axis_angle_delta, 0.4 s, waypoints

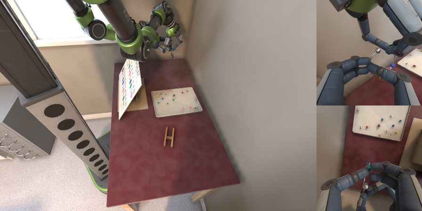R 597 16 235, -4 -19 -98, -98 22 -1, 2, tips 0 -11 129, 12 11 131, -12 6 129. L 629 64 231, 63 -77 -14, -72 -51 -47, 0, tips 0 3 129, 12 -6 132, -12 -6 132. Base. Camera -38 -600 732, 42 49 -77, 78 -63 2

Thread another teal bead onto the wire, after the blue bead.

right position: -0.1 -0.2 -1.2; gripper: 0.0; thumb: 0.0 0.3 -0.1; index: 0.0 -0.4 -0.2; middle: 0.0 0.0 0.1
left position: 0.0 0.0 0.0; thumb: 0.0 -0.3 -0.2; index: 0.0 0.5 -0.3; middle: 0.0 0.5 -0.3
base: 0.0 0.0 0.0
